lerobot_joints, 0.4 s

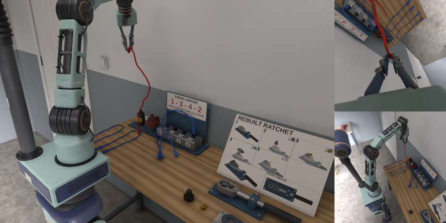R joints -33 13 -14 67 11 81 140, 521 244 548, 25 24 -94, -86 50 -11, 14. Torso joints 451. Base. Camera -338 -742 737, 70 59 -40, 65 -76 1
{"j1.pos": -33.4, "j2.pos": 13.5, "j3.pos": -13.8, "j4.pos": 67.2, "j5.pos": 10.9, "j6.pos": 80.8, "j7.pos": 139.7, "grip.pos": 10, "t1.pos": 451.0, "forward.pos": 0.0, "left.pos": 0.0, "turn_left.pos": 0.0}

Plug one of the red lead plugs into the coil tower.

{"j1.pos": -40.3, "j2.pos": 13.4, "j3.pos": -9.4, "j4.pos": 68.7, "j5.pos": 2.3, "j6.pos": 91.9, "j7.pos": 133.3, "grip.pos": 0, "t1.pos": 451.0, "forward.pos": -0.2, "left.pos": -0.1, "turn_left.pos": 0.0}
